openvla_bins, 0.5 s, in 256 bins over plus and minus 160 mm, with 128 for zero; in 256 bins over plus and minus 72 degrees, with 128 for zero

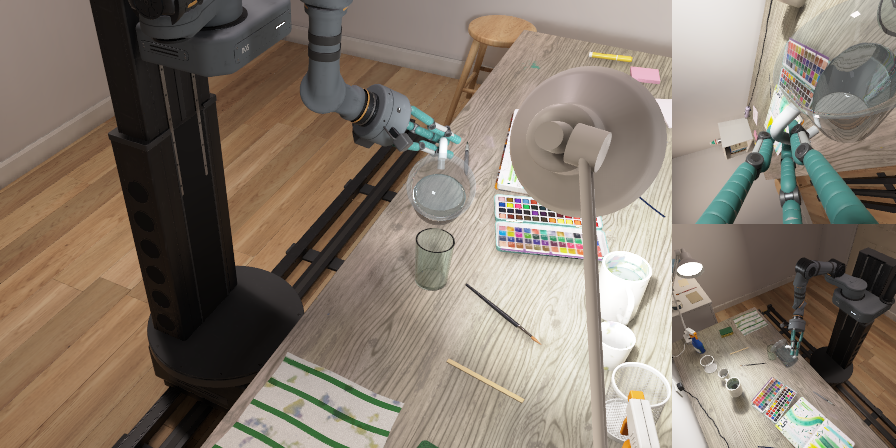R 217 -154 1362, 81 25 54, -17 97 -19, 22. Base. Camera 1674, 0 -78 -62

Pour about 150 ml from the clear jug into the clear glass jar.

126 130 111 140 128 128 1 128 128 128
